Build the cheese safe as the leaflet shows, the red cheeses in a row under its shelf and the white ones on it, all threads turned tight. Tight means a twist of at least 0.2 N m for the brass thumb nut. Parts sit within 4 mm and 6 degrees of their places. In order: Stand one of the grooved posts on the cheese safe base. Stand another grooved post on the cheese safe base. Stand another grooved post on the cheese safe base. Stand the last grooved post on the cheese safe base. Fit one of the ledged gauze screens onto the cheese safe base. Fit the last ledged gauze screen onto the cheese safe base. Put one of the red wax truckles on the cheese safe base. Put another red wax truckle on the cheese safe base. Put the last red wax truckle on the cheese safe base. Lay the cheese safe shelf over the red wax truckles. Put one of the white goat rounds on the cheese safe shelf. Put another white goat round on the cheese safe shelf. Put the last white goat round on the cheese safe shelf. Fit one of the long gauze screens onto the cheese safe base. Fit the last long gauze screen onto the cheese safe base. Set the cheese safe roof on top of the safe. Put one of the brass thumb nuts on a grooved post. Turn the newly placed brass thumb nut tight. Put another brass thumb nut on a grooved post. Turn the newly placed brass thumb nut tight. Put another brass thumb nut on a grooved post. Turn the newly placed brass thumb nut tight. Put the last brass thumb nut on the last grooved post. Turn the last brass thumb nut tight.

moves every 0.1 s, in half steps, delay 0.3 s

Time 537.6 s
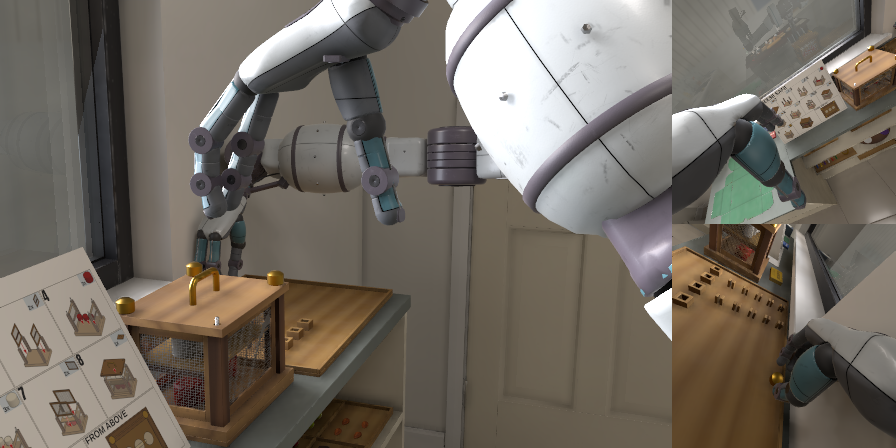C514 R444626658502600502446503416032t522532653i534584654m509584654e559562650 L494536415500600500595500468119t521514652i530370654m506370654e576562353

R499524498t500502500i499499500m500498500
R501524497t500503500i499500500m500499500
R502514499t500508498i500497499m500497499
R503506501t500503500i500499500m500498500
R505502502i501497500m500497500
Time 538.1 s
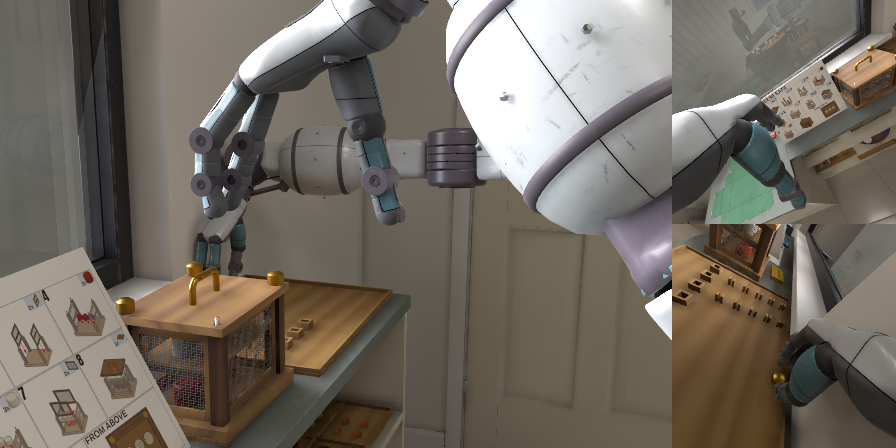C514 R444629658502600502446503416031t522532653i533584654m509584654e559563650 L494536415500600500595500468119t521514652i530370654m506370654e576562353

R512500504i500498501e513494516
R519500505i500497500m500498500
R524498505t500505499i499500500m500498499
R523500504m500498499
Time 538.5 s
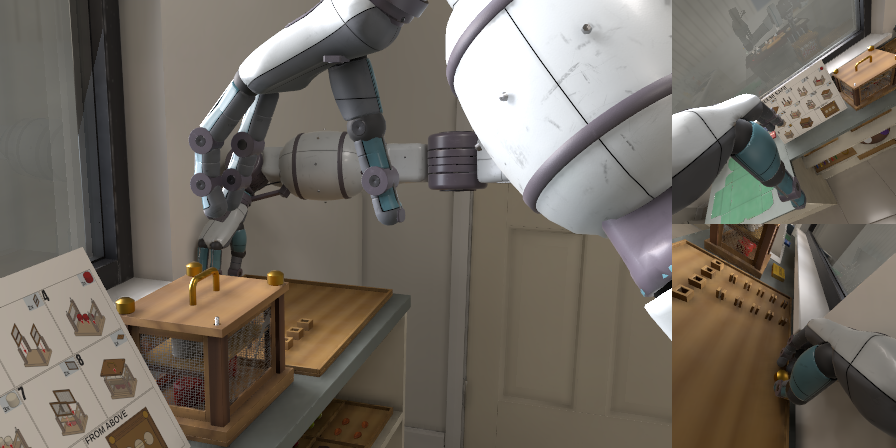C514 R445631658502600502446503416024t522537653i533582654m509581654e560565650 L494536415500600500595500468119t521514652i530370654m506370654e576562353

R510500503t500503499i500501500m500499500
R497500499499500498500t500497500m500502500
R493500499t500492501i501503501m500505501
R490500497t500492501
